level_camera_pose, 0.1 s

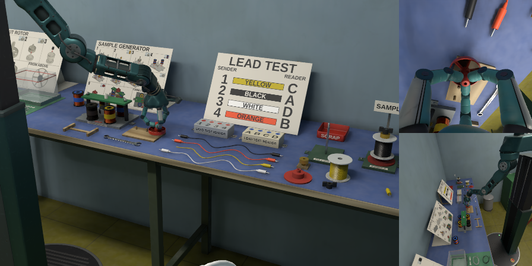R -171 754 1848, -1 100 0, -62 0 -78, 9, tips 0 -14 136, 12 7 137, -10 6 136. Base. Camera 791, 0 39 92, 100 0 0
R457689712499600500438500422009t500500500i500500500m500500500 B500500500

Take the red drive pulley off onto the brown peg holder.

R457690712500600500438500422000t500513491i481487482m518490483
